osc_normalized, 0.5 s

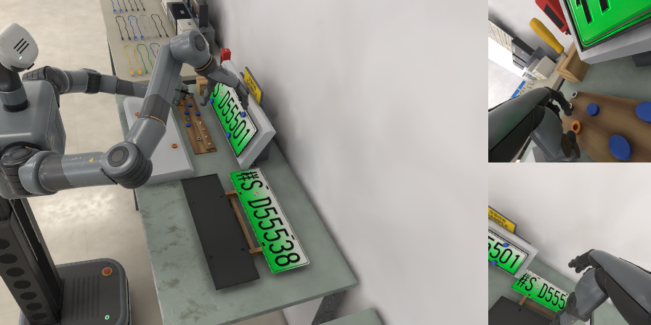R 629 -53 488, 0 0 -100, 100 0 0, 96, tips 17 -13 122, 29 106 123, 6 107 125, -18 107 121. L 572 608 23, -11 14 -98, -43 -90 -8, 15, tips 17 -24 108, 26 -69 109, 6 -44 75, -13 -40 67. Base. Camera 388 -1045 1209, 23 69 -69, 97 -23 9

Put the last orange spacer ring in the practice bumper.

[0.000, 0.000, 0.000, 0.000, 0.000, 0.000, -1.00, 0.000, 0.000, 0.000, 0.000, 0.000, 0.000, 0.000, 0.000, 0.000, 0.000, 0.000, 0.000, 0.002, -0.004, -0.066, 0.000, 0.000, 0.000, 0.69, 0.000, 0.000, 0.000, 0.000, 0.000, 0.000, 0.000, 0.000, 0.000, 0.000, 0.000, 0.000, 0.000, 0.000, 0.000]
